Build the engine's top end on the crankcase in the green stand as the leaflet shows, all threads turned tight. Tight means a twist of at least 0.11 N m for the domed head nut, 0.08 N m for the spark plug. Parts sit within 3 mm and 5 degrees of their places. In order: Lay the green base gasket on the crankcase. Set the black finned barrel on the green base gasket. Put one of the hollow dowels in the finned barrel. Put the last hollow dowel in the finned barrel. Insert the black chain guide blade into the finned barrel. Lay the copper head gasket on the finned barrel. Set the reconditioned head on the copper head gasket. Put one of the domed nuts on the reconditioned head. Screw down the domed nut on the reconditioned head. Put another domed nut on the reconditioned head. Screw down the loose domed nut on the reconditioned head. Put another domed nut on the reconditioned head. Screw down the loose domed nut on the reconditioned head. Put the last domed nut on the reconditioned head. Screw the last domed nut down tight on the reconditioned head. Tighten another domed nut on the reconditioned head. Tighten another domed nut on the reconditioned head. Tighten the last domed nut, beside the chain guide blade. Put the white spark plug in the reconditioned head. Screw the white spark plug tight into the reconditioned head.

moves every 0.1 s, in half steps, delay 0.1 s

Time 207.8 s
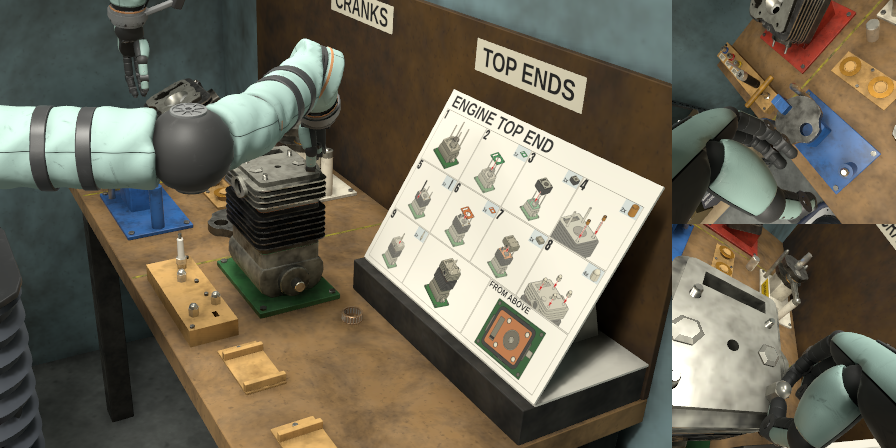C526 R494620545500600499522501598003t514528590i515550591m505537560e463576455 L419606601519591462542458419032t513484605i520439605m505438605e352541623

R497496498501610498500t501508497
R497496498501610498500m500500497
R497496498501610498500
R497496498501612498500
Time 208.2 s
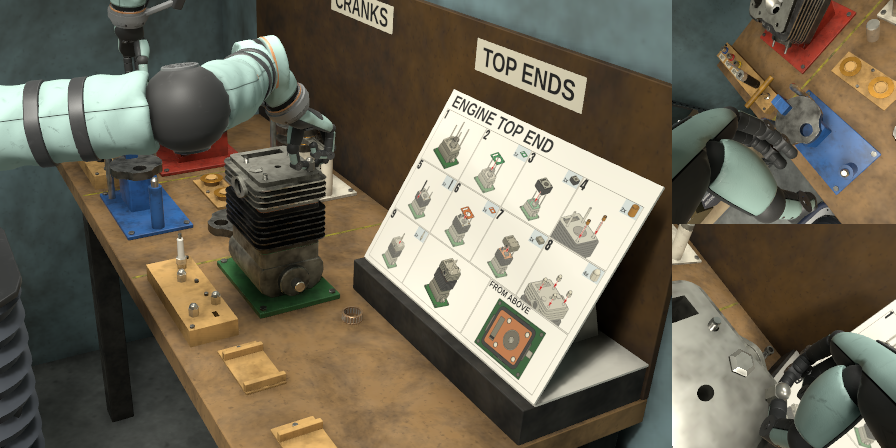C526 R494620545499600500587501550003t514527590i516549591m505537557e462566459 L419606601519591462542458419032t513484605i520439605m505438605e352541623

R498496499499612497500m501500498
R498496499498610499500
R498496499498610499500m500500498
R500494500499552497500t501504498i500497498m499500500
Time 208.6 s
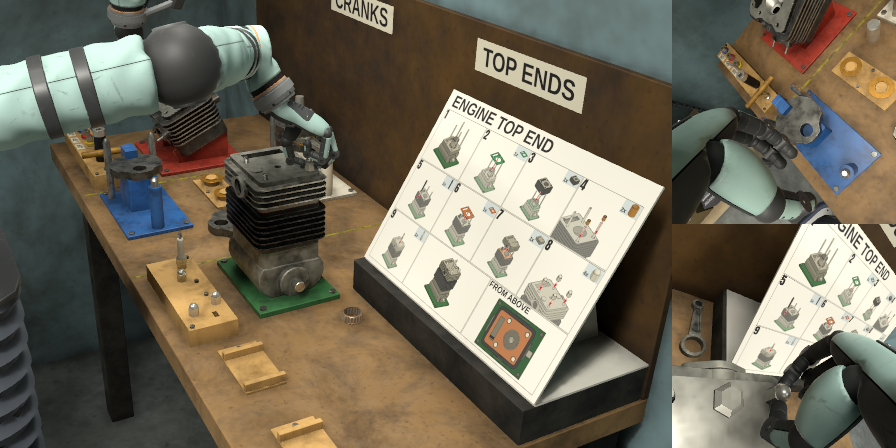C526 R493620544499600500595501469003t513527590i516549591m506537554e457560479 L418606602519591462542458419032t513484605i520439605m505438605e352541623

R503496499499462497500t501500500i500501500m499500501e511498471
R504496498500408500500t500499500
R503496495500392500500t500498500i500502500m500500501
R503496495500390500500t500498500i500502500
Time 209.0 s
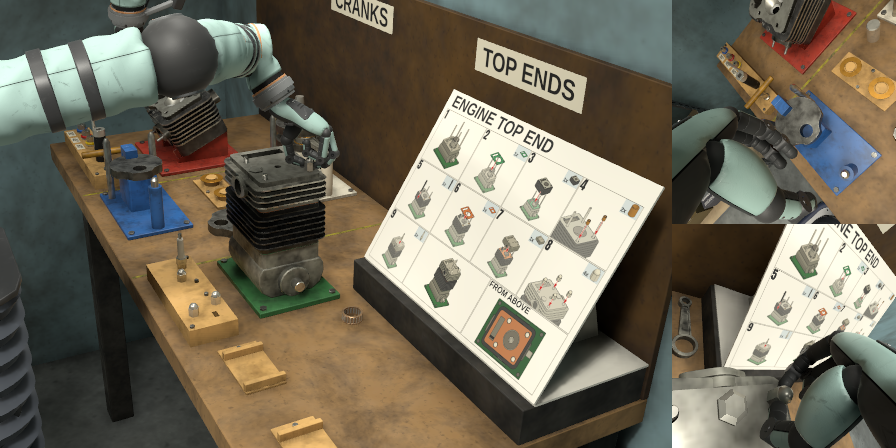C526 R493620545499600500598500478005t513526590i516550592m505537555e458560477 L419606602519591462542458419032t513484605i520439605m505438605e352541623

R504496498500390500500t500497500i500503500
R502496501503390499500t500496500i500503500
R500496500503390499500t500499500i499503500m500500502
R501496498502390501500t501500500m500500504
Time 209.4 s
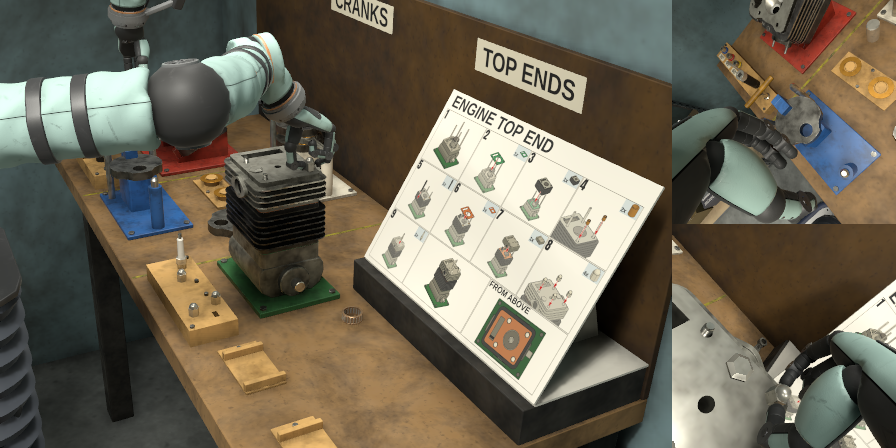C526 R494619545500600499582501558010t513522590i516553592m505537555e462568458 L419606602519591462542458419032t513484605i520439605m505438605e352541623

R503496499502390501500t501500500i499500500m500500507
R501498503503390499500t502505500i500495500
R499498502503390499500t501505500
R497496501502392501500i500495500
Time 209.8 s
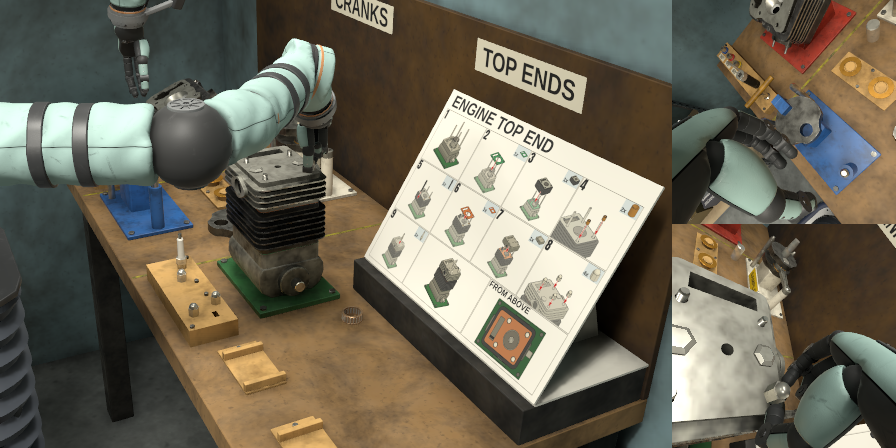C526 R494619545500600499512501599010t514523590i515554592m505536561e463577456 L419606601519591462542458419032t513484605i520439605m505438605e352541623

R494496501500398500500i500500499
R494498498501438498500t500502500i500500499
R495498497501518498500t500498500i500498499
R499496494498580499500t500502498i501494498m500500499e515512417
